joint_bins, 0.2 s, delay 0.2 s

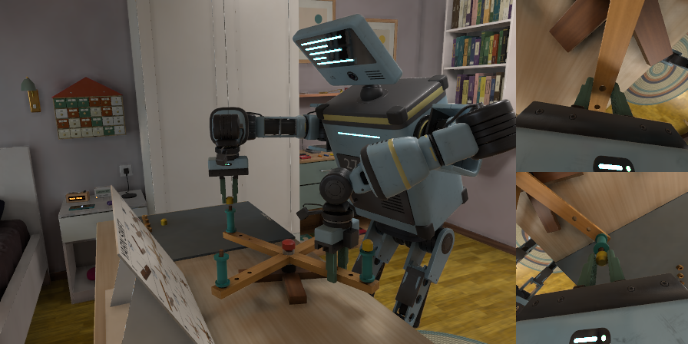R joints 117 20 -86 77 -89 97 -6, 571 -104 168, 0 -2 -100, 89 -45 0, 21. L joints 132 44 -124 104 -82 67 -23, 494 254 59, 0 1 -100, -98 -21 0, 32. Torso joints 430. Base. Camera 1079 838 482, -53 -82 -22, -84 55 -3

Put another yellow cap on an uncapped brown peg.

127 128 127 129 127 127 128 25 128 128 128 128 128 128 127 53 128 128 128 128
